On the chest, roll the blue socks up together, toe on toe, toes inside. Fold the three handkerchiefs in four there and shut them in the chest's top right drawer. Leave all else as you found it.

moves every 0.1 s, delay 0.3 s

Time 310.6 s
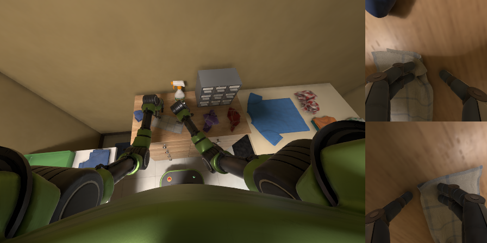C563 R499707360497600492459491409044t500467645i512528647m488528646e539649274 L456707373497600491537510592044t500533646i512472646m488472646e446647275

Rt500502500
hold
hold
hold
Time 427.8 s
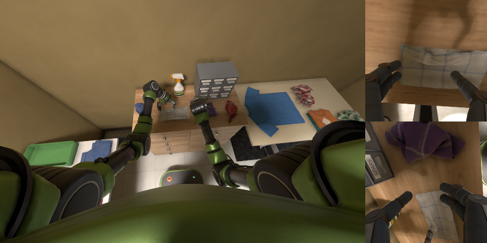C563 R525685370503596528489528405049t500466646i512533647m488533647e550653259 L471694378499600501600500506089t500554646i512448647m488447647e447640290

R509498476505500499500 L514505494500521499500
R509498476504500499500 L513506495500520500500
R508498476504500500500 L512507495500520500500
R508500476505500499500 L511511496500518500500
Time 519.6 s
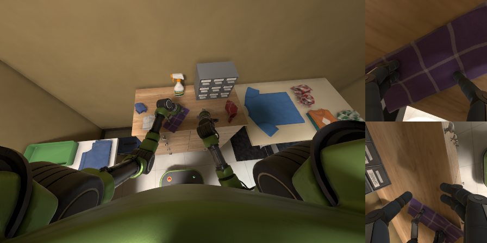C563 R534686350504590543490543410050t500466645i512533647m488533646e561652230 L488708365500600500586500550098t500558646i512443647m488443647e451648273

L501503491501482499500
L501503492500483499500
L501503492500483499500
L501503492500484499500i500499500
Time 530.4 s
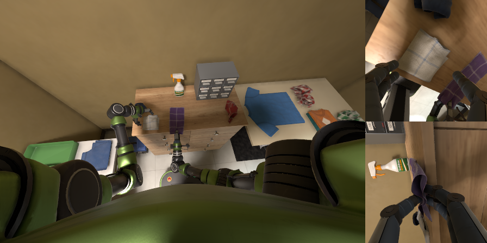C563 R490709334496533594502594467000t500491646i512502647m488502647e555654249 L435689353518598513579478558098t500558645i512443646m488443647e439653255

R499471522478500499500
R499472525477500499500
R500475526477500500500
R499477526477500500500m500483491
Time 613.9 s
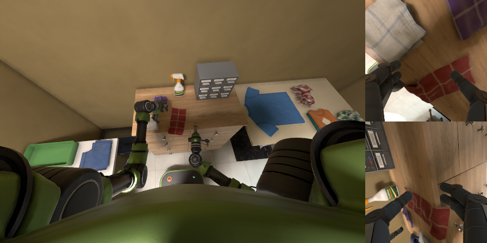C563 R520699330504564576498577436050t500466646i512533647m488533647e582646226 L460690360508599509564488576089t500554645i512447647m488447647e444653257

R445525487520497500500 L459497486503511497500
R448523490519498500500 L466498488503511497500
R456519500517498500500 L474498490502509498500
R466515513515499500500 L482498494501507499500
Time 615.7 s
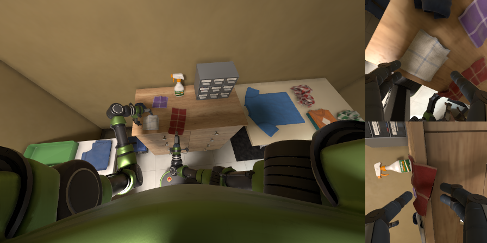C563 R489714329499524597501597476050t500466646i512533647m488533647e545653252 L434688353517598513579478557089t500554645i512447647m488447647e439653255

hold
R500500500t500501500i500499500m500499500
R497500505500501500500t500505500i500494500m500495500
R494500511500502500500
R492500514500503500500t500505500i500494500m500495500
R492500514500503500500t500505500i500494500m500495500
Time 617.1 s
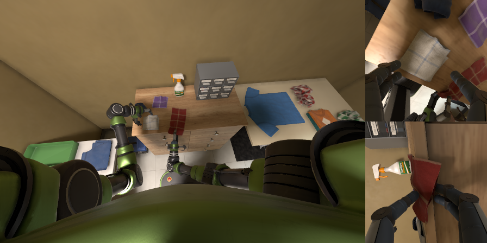C563 R487714335504524597500597476025t500478646i512520647m488522647e536652256 L434688353517598513579478557089t500554645i512447647m488447647e439653255

R501497498t500507499i500498499
R501497498t500508497i500493497m500494498
R501497498t500510495i500490496m500491497
R501497497500501500500t500510496
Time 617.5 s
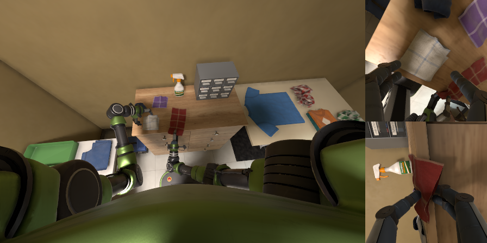C563 R487713335504524597500597476016t500483647i512514648m488518647e537652256 L434688353517598513579478557089t500554645i512447647m488447647e439653255

Ri500488496m500491498
R501497498t500507498i500494498m500490497
Rt500506497i500495498m500489496
Rt500506497i500495498m500487495
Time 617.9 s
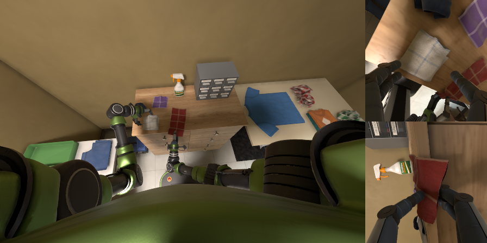C563 R487713334504524597500597476010t500488645i512513647m488517647e538652255 L434688353517598513579478557089t500554645i512447647m488447647e439653255

Rt500506497i500494498
Rt500506498m500486495
Rt500507497i500493497m500485494
Rt500508496m500484494
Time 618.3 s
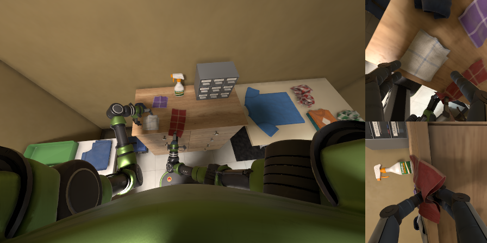C563 R487712334505524597500597476001t500494643i512506645m488518648e539652255 L434688353517598513579478557089t500554645i512447647m488447647e439653255

Rt500509496i500491496m500483494
hold
Rt500510495i500490495m500482493
Ri500489495m500481492
Rt500511494i500488495m500480492
R500498497501500501500t500512494
R500498494t500513493i500487494m500479491
R500497493500500502500i500486494m500478491
R500496494m500484493
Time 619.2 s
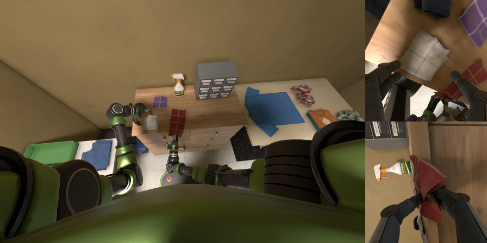C563 R487712334505524597500597476000t500495642i512507645m488518648e539652255 L434688353517598513579478557089t500554645i512447647m488447647e439653255

R501497496t500513493i500485493
R501495498498500500500
R501493499495500500500
R501489500493500500500
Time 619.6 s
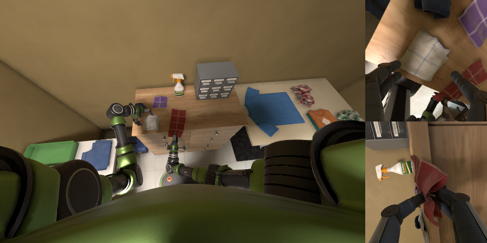C563 R486712333504524597498597476000t500496642i512507646m488509645e539653254 L434688353517598513579478557089t500554645i512447647m488447647e439653255

R501485501490500500500
R501482501488500501500
R501485501490500501500
hold
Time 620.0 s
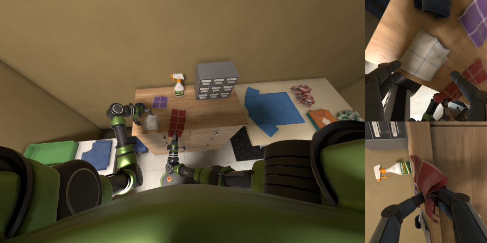C563 R487710332504528596498596472000t500496642i512507646m488509645e544653252 L434688353517598513579478557089t500554645i512447647m488447647e439653255

R500496499498499500500
hold
R500499499
hold
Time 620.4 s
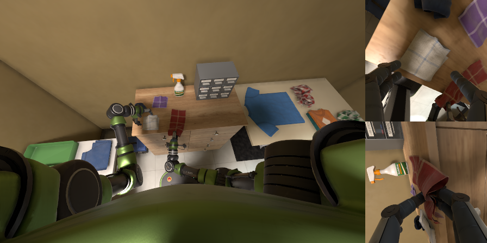C563 R486706333504538592497592462000t500496642i512507646m488509645e552654250 L434688353517598513579478557089t500554645i512447647m488447647e439653255

hold
R502494503495501500500
R502488507490501500500
R503482511486501501500
R503480512484501501500
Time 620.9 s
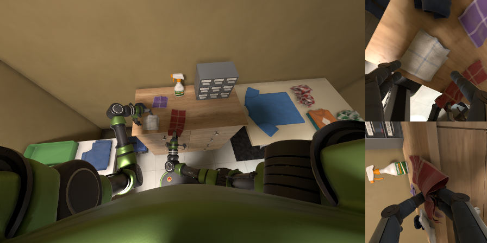C563 R486705333504539592498592461000t500496642i512507646m488509645e553654250 L434688353517598513579478557089t500554645i512447647m488447647e439653255

R503479513483501501500
R503480514482501501500
R503481516481500501500
R503483517481500501500
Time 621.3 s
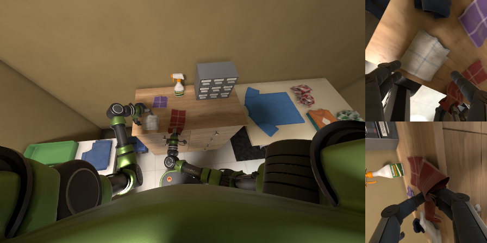C563 R487701336505552585497585448000t500496642i512507646m488509645e557654248 L434688353517598513579478557089t500554645i512447647m488447647e439653255

R503484519480500501500
R502484520480501502500
R502484522479501502500
R502484523479501502500
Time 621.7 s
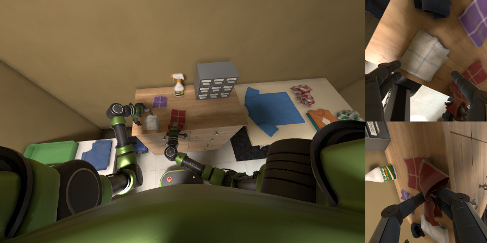C563 R488696340505567574496574433000t500496642i512507646m488509645e559654247 L434688353517598513579478557089t500554645i512447647m488447647e439653255

R502485524478500502500
R502486525478500502500
R502488526477500502500
R502490525477500501500
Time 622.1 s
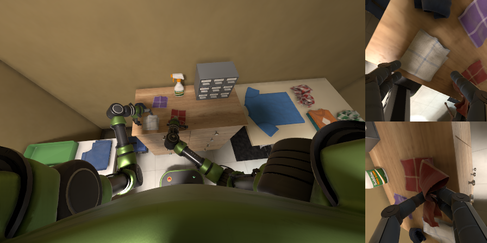C563 R489692347504582557493557418000t500496642i512507646m488509645e554654249 L434688353517598513579478557089t500554645i512447647m488447647e439653255

R502492525477500501500
R502495523477500501500
R502499522477500502500
R502503521478500502500
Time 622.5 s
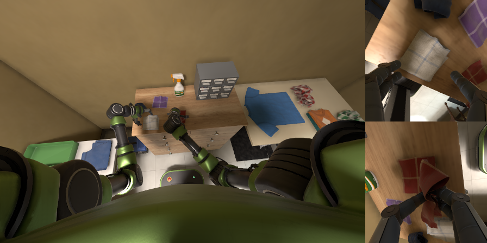C563 R489689356502595532492532406000t500496642i512507646m488509645e546653257 L434688353517598513579478557089t500554645i512447647m488447647e439653255

R503509521478500502500
R503513520479500502500
R503515519479500502500
R502516517480500502500
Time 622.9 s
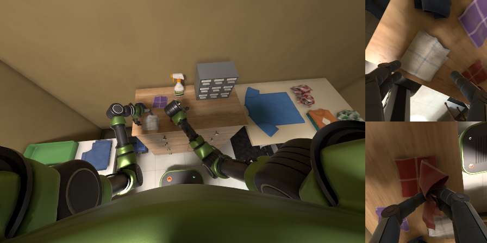C563 R490689362501600508492508401000t500496642i512507646m488509645e539650269 L434688353517598513579478557089t500554645i512447647m488447647e439653255

R502516515480500502500
R502517514481500501500
R502517513481500501500
R502517512482500501500
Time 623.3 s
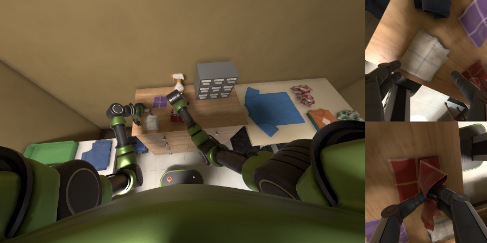C563 R490694368499599485492485402000t500496642i512507646m488509645e534645283 L434688353517598513579478557089t500554645i512447647m488447647e439653255

R502517511483500502500
R502516509485500502500
R502511505489500501500
hold
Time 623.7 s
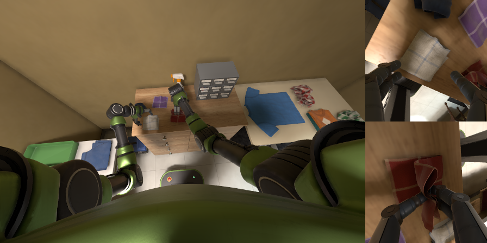C563 R491699371498594467492466406000t500496642i512507646m488509645e530638296 L434688353517598513579478557089t500554645i512447647m488447647e439653255

hold
hold
hold
hold
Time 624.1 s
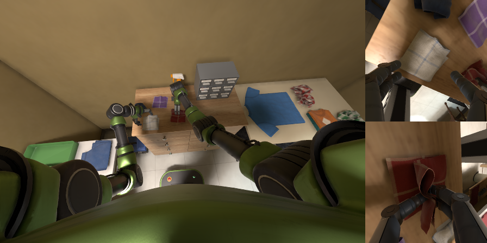C563 R491703373497588453493453412000t500496642i512507646m488509645e527630306 L434688352517598513579478557089t500554645i512447647m488447647e439653254

hold
hold
hold
R501498499
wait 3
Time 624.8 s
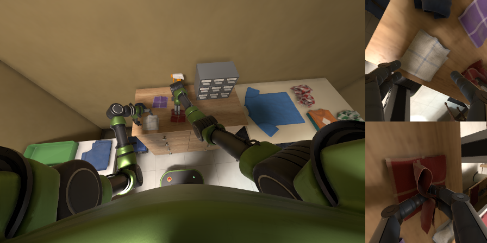C563 R491703373497588453493453412000t500496642i512507646m488509645e527629306 L434688352517598513579478557089t500554645i512447647m488447647e439653254

R500498500504500500500
R500498501508500500500t500505497i500493496m500494497
R501497502512500499500t500490501i500506499m500506500
R501498503515500499500t500480503i500516500m500514501
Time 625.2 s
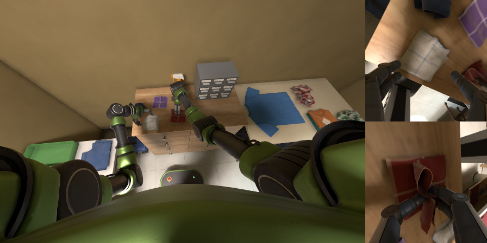C563 R491703373497588453493453412000t500496642i512507646m488509645e527629306 L434688352517598513579478557089t500554645i512447647m488447647e439653254

R501497505517500499500t500478504i500518501m500516502
R501498506518500499500t500486502i500513501m500511501
R501497508518500499500t500495501i500505501
R502498510519500499500m500501500
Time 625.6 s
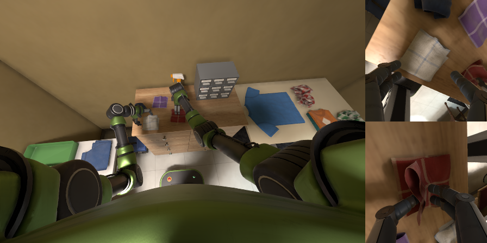C563 R491703375497594465492465407016t500483644i512516645m488517646e529634301 L434688352517598513579478557089t500554645i512447647m488447647e439653254

R501498513519500499500
R502499514519500499500
R502499515518500499500
R502501515517500499500
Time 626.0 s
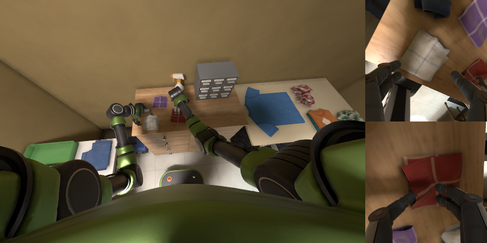C563 R491702378499599484492484402032t500475646i512524647m488524646e530639294 L434688353517598513579478557089t500554645i512447647m488447647e439653255

R502501515516500499500
R502501515514500499500
R501499515512500499500
R501498515509500499500
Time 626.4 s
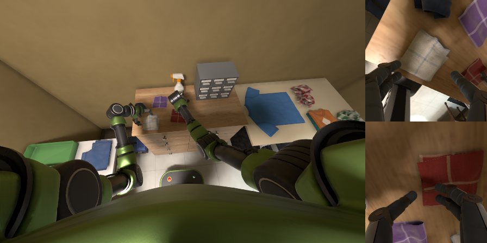C563 R492703384500600504492504400032t500475646i512524647m488524646e532642289 L434688353517598513579478557089t500554645i512447647m488447647e439653255

R501494513506500500500
R502489511
R503479507
R504469503
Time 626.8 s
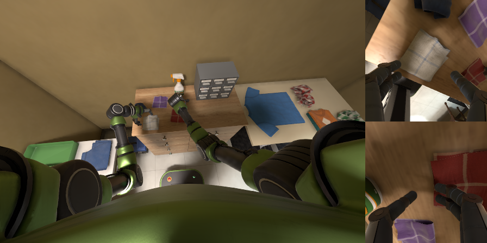C563 R492703389501599516492516402032t500475646i512524647m488524646e532643287 L434688353517598513579478557089t500554645i512447647m488447647e439653255

R507459496499500500500
R510454491
R509464491498500500500
hold
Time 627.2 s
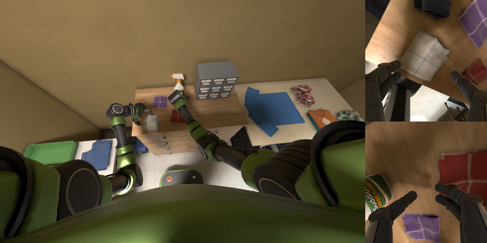C563 R493696391501598518492518402032t500475646i512524647m488524646e532642288 L434688353517598513579478557089t500554645i512447647m488447647e439653255

R503492497
hold
hold
hold
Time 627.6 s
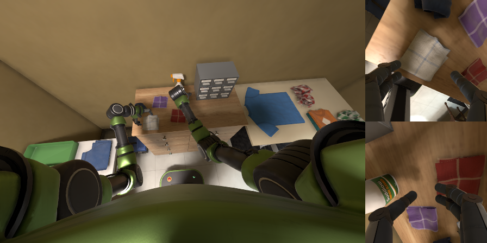C563 R495686389501599516492516402032t500475646i512524647m488524646e533643287 L434688353517598513579478557089t500554645i512447647m488447647e439653255

B500500499
B498500489
B494500472
B491500454
B489501444
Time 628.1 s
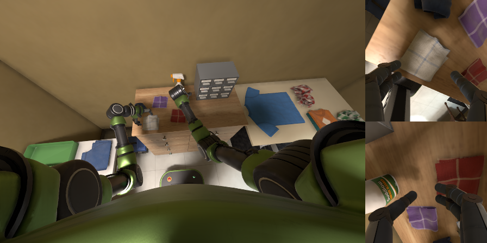C563 R495686389501599516492516402032t500475646i512524647m488524646e533643287 L434688353517598513579478557089t500554645i512447647m488447647e439653255

B488501442
B489500449
B493500464
B497500484
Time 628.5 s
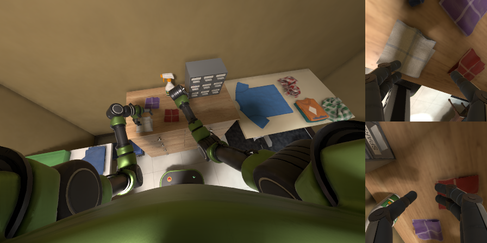C563 R495686389501599516492516402032t500475646i512524647m488524646e534643287 L435688352517598513579478557089t500554645i512447647m488447647e439653254

hold
hold
hold
R501498498
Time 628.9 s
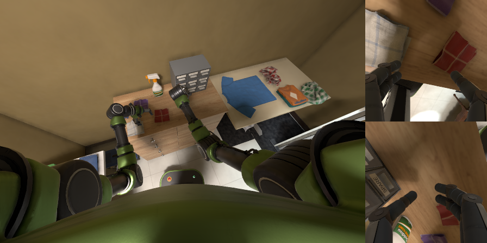C563 R494685390501599516492516402032t500475646i512524647m488524646e533643288 L434688353517598513579479557089t500554645i512447647m488447647e438653256

hold
hold
hold
hold
